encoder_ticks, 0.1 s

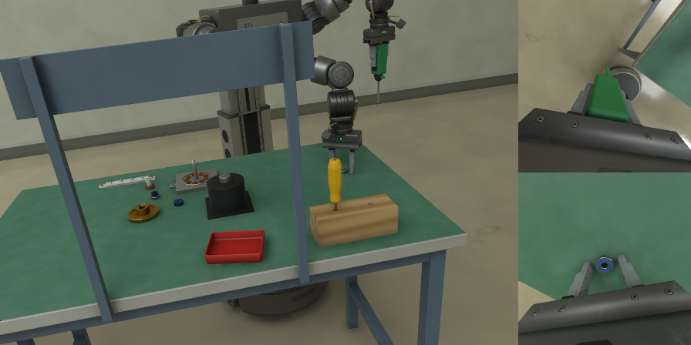R joints 88 -7 -119 48 -66 17 24, 618 -42 13, 0 0 -100, -82 -57 0, 48. L joints 134 48 -122 134 -72 23 -9, 396 317 254, 0 0 -100, 0 -100 0, 42. Torso joints 771. Base. Camera 1594 -835 575, -81 42 -41, 49 86 -10
3046,1967,696,2595,1293,2239,2326,48,3578,2593,664,3567,1223,2308,1946,42,771,0,0,2048

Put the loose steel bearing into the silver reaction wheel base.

3046,1968,697,2597,1292,2239,2326,19,3579,2592,665,3567,1223,2310,1946,30,771,0,0,2048
